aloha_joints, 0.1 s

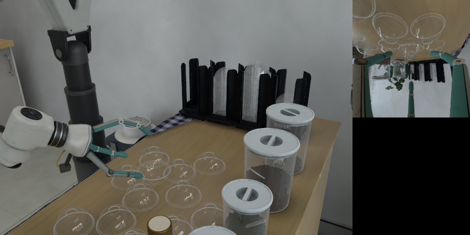R joints -8 59 -22 88 -50 41 21, 484 -265 108, 45 73 -51, -61 67 43, 122, tips 0 -67 200, 58 34 200, -58 34 200. Torso joints 506. Base. Camera 1008 -868 579, -49 76 -42, 85 52 -4
[-0.138, 1.034, -0.388, 1.535, -0.872, 0.721, 0.374, 0.70, 0.000, -0.067, 0.200, 0.058, 0.034, 0.200, -0.058, 0.034, 0.200, 0.506, 0.000, 0.000, 0.000]

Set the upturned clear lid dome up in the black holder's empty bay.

[-0.130, 1.029, -0.396, 1.532, -0.877, 0.720, 0.376, 0.70, 0.000, -0.067, 0.200, 0.059, 0.033, 0.200, -0.059, 0.033, 0.200, 0.506, 0.000, 0.000, 0.000]
